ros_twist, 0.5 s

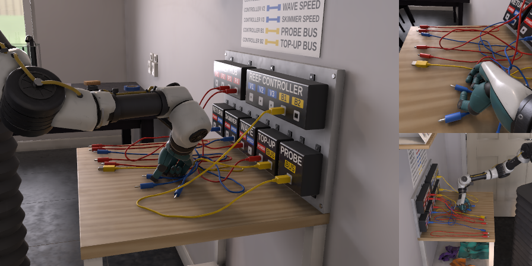R 369 -382 -2, -33 37 -87, 84 53 -10, 12, tips 17 27 106, 18 66 107, 6 43 75, -10 40 66, -21 39 60. Base. Camera -236 -1115 373, 69 67 -26, 70 -72 1

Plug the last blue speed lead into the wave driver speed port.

twist: {linear: {x: 0.002, y: 0.001, z: -0.003}, angular: {x: 0.07, y: -0.12, z: 0.01}}
gripper: {position: 0.012}
thumb: {thumb_x: 0.000, thumb_y: 0.000, thumb_z: 0.000}
index: {index_x: 0.000, index_y: 0.000, index_z: 0.000}
middle: {middle_x: 0.000, middle_y: 0.000, middle_z: 0.000}
ring: {ring_x: 0.000, ring_y: 0.000, ring_z: 0.000}
little: {little_x: 0.000, little_y: 0.000, little_z: 0.000}
cmd_vel: {linear: {x: 0.000, y: 0.000}, angular: {z: 0.000}}
